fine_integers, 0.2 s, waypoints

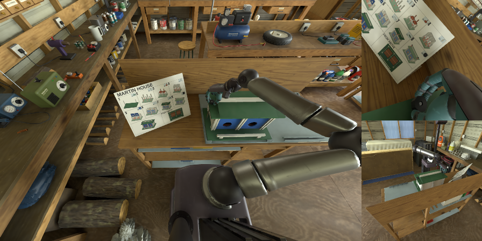R 497 -29 207, 0 0 -100, 68 73 0, 21, tips 15 28 124, 24 63 125, 6 64 125, -10 40 62, -21 39 56. Base. Head 0 56. Camera 13 152 728, 56 0 -83, 0 -100 0
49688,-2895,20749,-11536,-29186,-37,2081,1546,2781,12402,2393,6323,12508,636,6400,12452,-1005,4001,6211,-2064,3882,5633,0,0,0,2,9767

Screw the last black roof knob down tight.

49721,-2854,20776,-12916,-28589,-37,595,1747,5233,11550,2176,5070,12110,595,5212,12043,-1005,3998,5910,-2006,3974,5447,9,-1,-3,-2,9768
